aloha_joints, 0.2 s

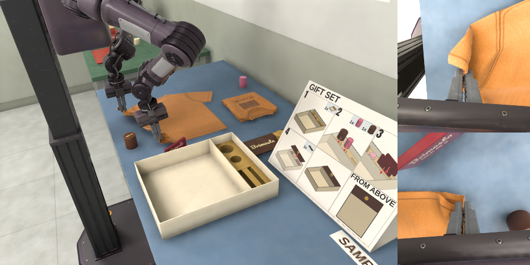R joints 60 44 -125 121 -44 -51 64, 209 -155 45, 10 -1 -100, -99 2 -10, 3. L joints 59 29 -128 124 -56 -51 87, 134 114 62, -1 -1 -100, 100 -2 -1, 3. Torso joints 900. Base. Camera 3 -1191 706, 28 79 -54, 92 -39 -9
[1.033, 0.511, -2.235, 2.171, -0.972, -0.888, 1.521, 0.03, 1.042, 0.766, -2.174, 2.115, -0.764, -0.889, 1.125, 0.02, 0.900, 0.000, 0.000, 0.000]

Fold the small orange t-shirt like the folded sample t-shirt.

[1.036, 0.512, -2.232, 2.175, -0.978, -0.886, 1.526, 0.05, 1.044, 0.768, -2.175, 2.117, -0.762, -0.889, 1.122, 0.01, 0.901, 0.000, 0.000, 0.000]
